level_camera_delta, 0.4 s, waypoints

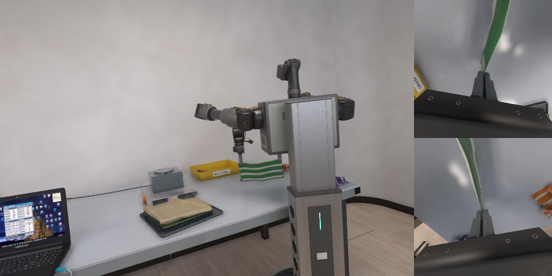R 454 382 1600, 0 100 0, 1 0 100, 3. L 191 381 1603, 0 100 -1, -1 -1 -100, 3. Base. Camera 545, -1 12 99, 99 11 0

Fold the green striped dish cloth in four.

R500500500500500500502 L500500500500500500501 B500500500
